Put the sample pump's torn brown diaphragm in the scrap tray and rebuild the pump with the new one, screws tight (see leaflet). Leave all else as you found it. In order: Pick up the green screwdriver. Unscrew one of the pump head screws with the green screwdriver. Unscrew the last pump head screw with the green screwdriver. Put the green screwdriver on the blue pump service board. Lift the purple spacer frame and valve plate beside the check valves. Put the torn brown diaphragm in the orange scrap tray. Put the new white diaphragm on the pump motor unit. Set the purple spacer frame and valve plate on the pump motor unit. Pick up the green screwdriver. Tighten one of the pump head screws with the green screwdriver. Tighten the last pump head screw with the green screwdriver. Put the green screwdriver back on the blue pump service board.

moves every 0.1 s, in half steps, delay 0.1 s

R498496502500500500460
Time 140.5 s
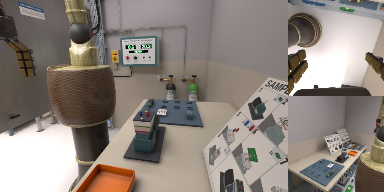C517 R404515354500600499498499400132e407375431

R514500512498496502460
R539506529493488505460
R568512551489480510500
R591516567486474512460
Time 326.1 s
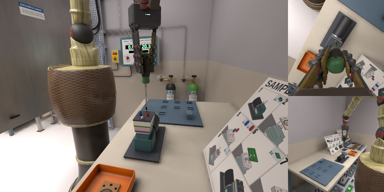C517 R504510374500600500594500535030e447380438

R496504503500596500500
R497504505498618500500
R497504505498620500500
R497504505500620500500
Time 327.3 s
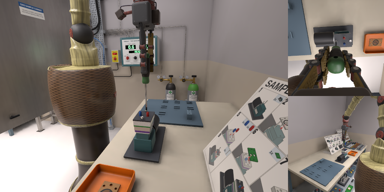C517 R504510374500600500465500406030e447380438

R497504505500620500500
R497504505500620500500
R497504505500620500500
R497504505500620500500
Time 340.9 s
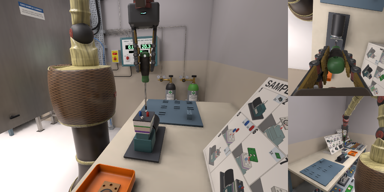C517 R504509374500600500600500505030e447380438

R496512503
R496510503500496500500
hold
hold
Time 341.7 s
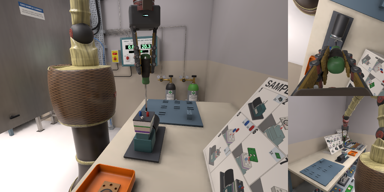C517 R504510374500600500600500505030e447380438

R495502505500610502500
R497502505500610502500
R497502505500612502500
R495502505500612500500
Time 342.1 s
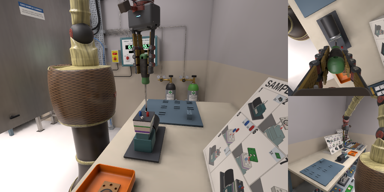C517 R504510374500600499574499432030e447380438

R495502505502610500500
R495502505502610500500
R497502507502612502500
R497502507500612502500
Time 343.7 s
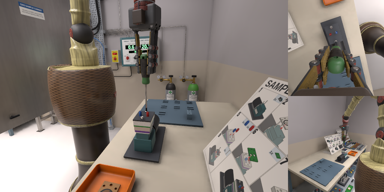C517 R504511374500600499412500548030e448380438

R499502504502548500500
R501502504502594500500
R498502502502612500500
R498502502500608498500
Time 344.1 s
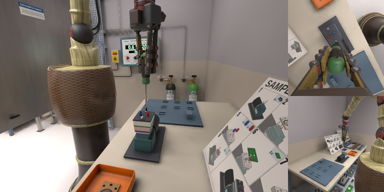C517 R504511374499600499433500574030e448380438

R497502505500570498500
R497502505500530498500
hold
hold
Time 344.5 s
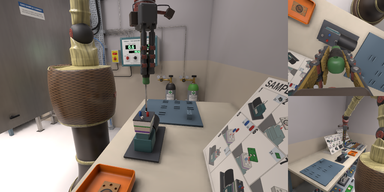C517 R504511374500600499475501597030e448380438

R499502504502526498500
R499502504500544498500
R499502504500536498500
hold
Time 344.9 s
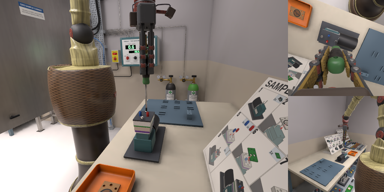C517 R504511374500600500490500599030e448380438

hold
R496480503502498500500
R496460503502486500500
R496458501500466500500
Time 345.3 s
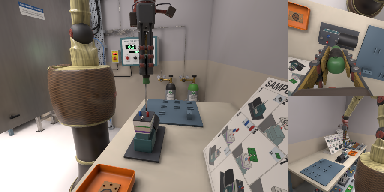C517 R504510374500600500494500600030e447380438

R494480499500446500500
R495494495500426500500
R497494490502410500500
R496492488502398500500
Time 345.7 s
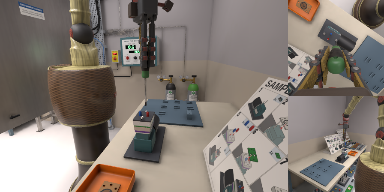C517 R504505373500600500457500590030e446379439

R494492489500392498500
R495490491500390498500
R493490493500388500500
R495490491500388500500
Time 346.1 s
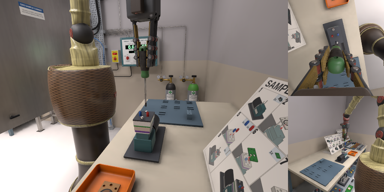C517 R503504370500600500406500535030e446379438

R496492488500388500500
R496492488500388500500
R495492491500388500500
R493494491500390498500
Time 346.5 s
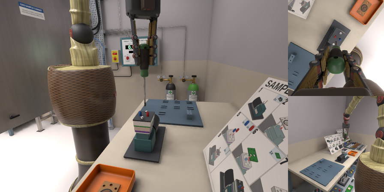C517 R503503368500600500411500454030e446379437

R493494491500390498500
R495498491500388500500
R497500490500388500500
R497502490500388500500
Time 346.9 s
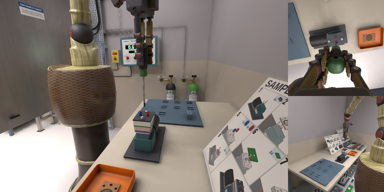C517 R502503365500600500473500404030e446380436

R494500489500388500500
R493498491500388500500
R493498491500388498500
R495500491500388498500
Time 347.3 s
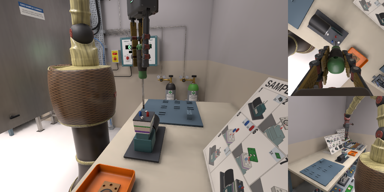C517 R501504362500600500553500415030e446381434

R495500491500390500500
R497500490500398500500
R497500492500408500500
R495498495500424500500
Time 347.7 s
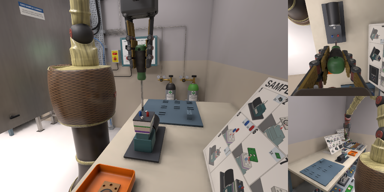C517 R501505360500600500598500478030e446382432

R493498497500440498500
R493502505500460498500
R494508513500476500500
R496506511
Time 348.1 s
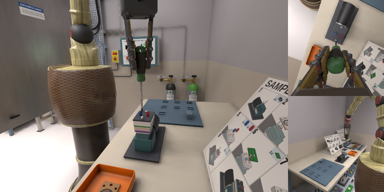C517 R500506359500600500597500524030e446382431

hold
R498496502500500500500
hold
hold
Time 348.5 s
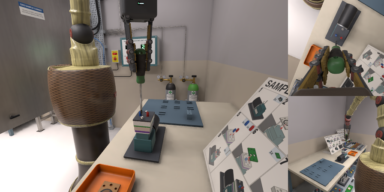C517 R500507360500600500596500528030e446382431

R499498496
R501502492500498500500
R499504494
R498504498
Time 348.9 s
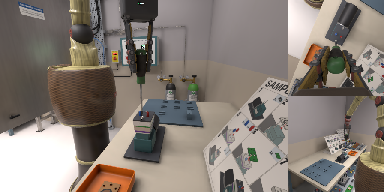C517 R500508358500600500596500529030e447383430

R498506502
R497508505
R497506505
hold
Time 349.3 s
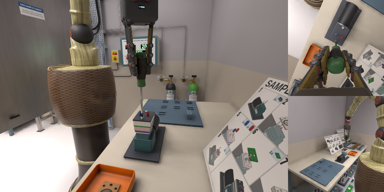C517 R500509358500600500596500529030e447384429

hold
R496502503500548500500
R494502503498596500500
R494502503498618500500
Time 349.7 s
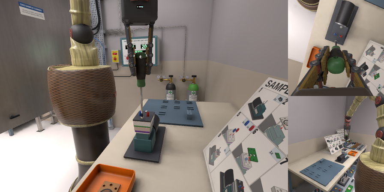C517 R500509358500600500600500506030e448384429

R494502503498620500500
R495502505500618500500
R495502505500618500500
R495502507500620502500
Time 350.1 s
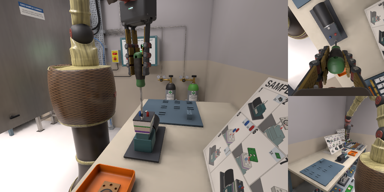C517 R500509358501600500570499428030e447384430

R495502507500620502500
R497502507500618502500
R497502507500618500500
R497502507500620500500
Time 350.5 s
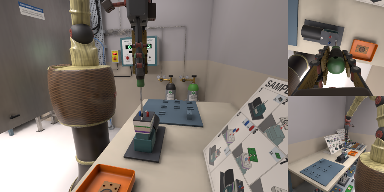C517 R500509359500600499490500401030e447384430

R497502507500620500500
R499504506500618500500
R499504506502618500500
R499504506502620500500
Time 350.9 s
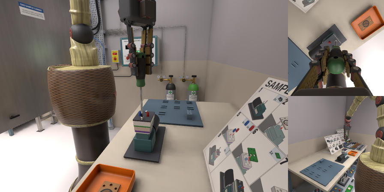C517 R500509359500600499418500443030e447383430

R501504506502620500500
R501504506500618500500
R501504504500618500500
R499504504502620498500
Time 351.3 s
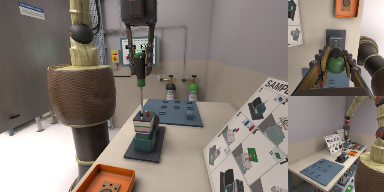C517 R501509359499600499404500526030e448384430

R498504502502620498500
R498504502500618498500
R498502502500610498500
R498494502500572498500
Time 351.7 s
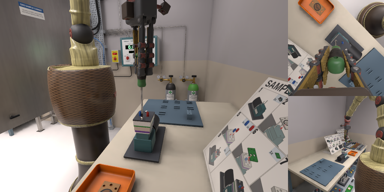C517 R501509359499600500457500590030e448384430

R499486504500520498500
R499484504502458498500
R497488505502408498500
R493496505500386500500
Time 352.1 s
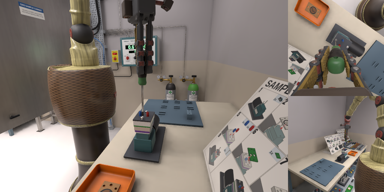C517 R501508359500600500455500590030e447383430

R495496505500384500500
R497496505500384500500
R497496505500382500500
R495496505502382500500
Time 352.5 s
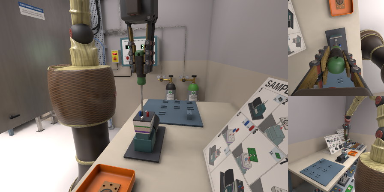C517 R501508360500600500403500525030e447383431

R494496503502382500500
R494496501500384498500
R494496501500384498500
R494494501500382500500
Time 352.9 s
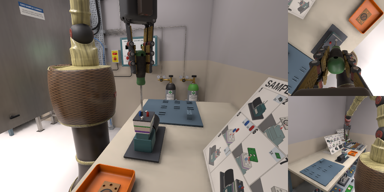C517 R500508360500600500418500442030e447383431

R496494501500382500500
R498496500500382500500
R498496500500382498500
R498496498500382498500
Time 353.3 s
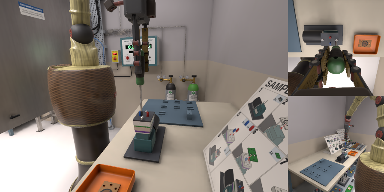C517 R500508359500600500492500400030e447383431

R498496500500382500500
R498496500500382500500
R500496500500382500500
R500496500500382498500
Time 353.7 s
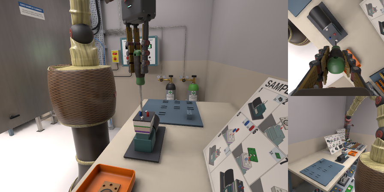C517 R500508359500600500571500430030e447383430

R500496502500382498500
R498496502500384500500
R498498502500392500500
R500506502500430500500
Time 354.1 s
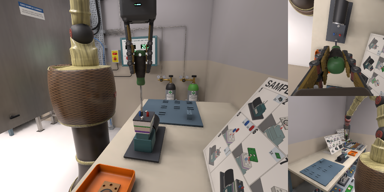C517 R500508358500600500600500508030e447383430

R498512502
R499508504500496500500
hold
hold
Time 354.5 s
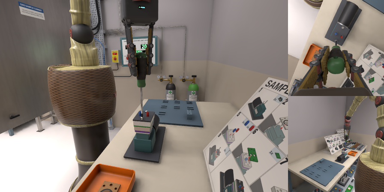C517 R501510358500600500596500529030e448384429

R496502503
R496502503502508498500
R494502503500548498500
R494502503500592500500
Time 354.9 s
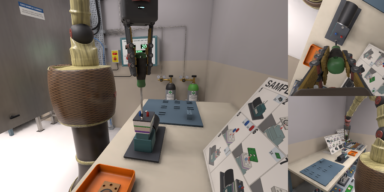C517 R500510358500600500597500523030e448384429

R495504505500616500500
R495504505500620500500
R495504505500620500500
R495504505500620500500
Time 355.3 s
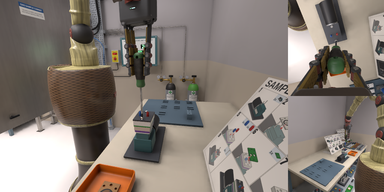C517 R500510358500600500583500445030e447384429

R495504507500620500500
R495504507500620500500
R497504507500620500500
R497504507500620500500
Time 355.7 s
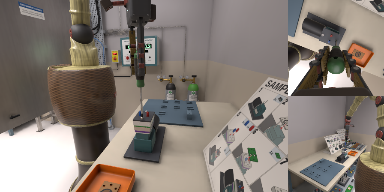C517 R500510359501600499512499401030e447384430

R497504507500620500500
R499504506502620500500
R499504506502620500500
R499504506500620500500
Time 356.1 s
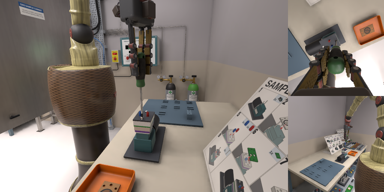C517 R500510359500600500432500427030e447384430

R499504506500620500500
R499504506500620500500
R501504504502620500500
R501504504502620500500
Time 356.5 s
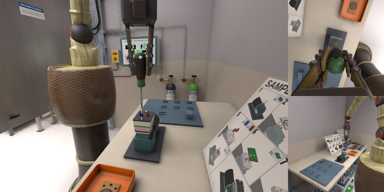C517 R500510360500600499400500505030e447384430

R498504502502620500500
R498504502500620498500
R498504502500620498500
R498502502500612500500
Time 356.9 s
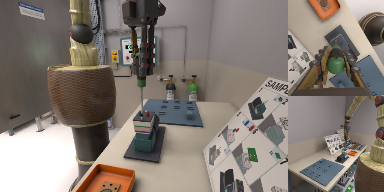C517 R501510359500600500439500580030e448384430

R498494502500572500500
R497486505500520498500
R497484507500458498500
R495488507502410498500
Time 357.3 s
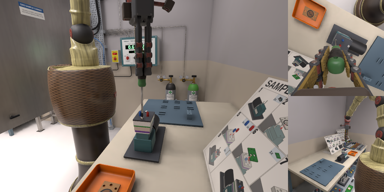C517 R501509359500600500471500596030e448384430

R495494507502388500500
R496496503500384500500
R496498503500382500500
R494498503500382500500
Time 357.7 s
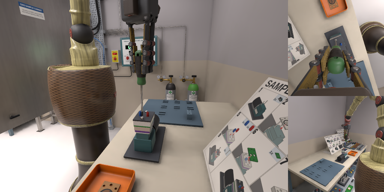C517 R501508360500600500411500545030e447383431

R494496503500382500500
R494494503500382498500
R494494503502382498500
R494496501500384500500
